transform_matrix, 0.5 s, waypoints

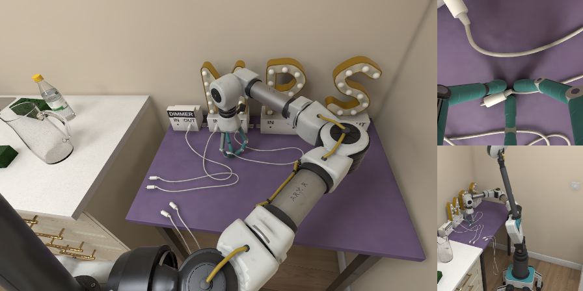R 609 -231 12, 0 0 -100, -93 -37 0, 13, tips 0 -12 200, 10 6 199, -12 8 200. Base. Camera 6 -276 696, 68 11 -72, 2 -99 -13
matrix: 0.368 -0.930 0.004 0.609 -0.930 -0.368 0.002 -0.231 0.000 -0.004 -1.000 0.012; gripper: 0.013; thumb: 0.000 -0.012 0.200; index: 0.010 0.006 0.199; middle: -0.012 0.008 0.200
base: 0.000 0.000 0.000

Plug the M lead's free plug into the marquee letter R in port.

matrix: 0.368 -0.930 0.000 0.608 -0.930 -0.368 -0.002 -0.233 0.002 0.000 -1.000 0.009; gripper: 0.000; thumb: 0.000 -0.004 0.197; index: 0.002 0.001 0.196; middle: -0.002 0.001 0.196
